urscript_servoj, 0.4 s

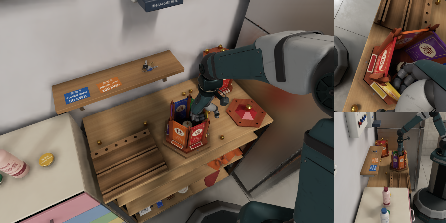R joints 60 21 111 48 -71, 245 -380 142, -59 -12 -80, 79 15 -60, 28, tips 16 29 124, 23 71 98, 5 73 103. Torso joints 576. Base. Camera 317 54 730, 13 -58 -80, -98 -20 -1
servoj([1.0532, 0.3606, 1.9334, 0.8398, -1.2466])
rq_move(181)
set_thumb([0.016, 0.029, 0.124])
set_index([0.023, 0.071, 0.098])
set_middle([0.005, 0.073, 0.103])
set_torso([0.576])
set_base([0.000, 0.000, 0.0000])

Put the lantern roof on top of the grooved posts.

servoj([1.0488, 0.3207, 1.9092, 0.9035, -1.2468])
rq_move(171)
set_thumb([0.015, 0.025, 0.125])
set_middle([0.005, 0.074, 0.103])
set_base([0.000, 0.000, 0.0001])
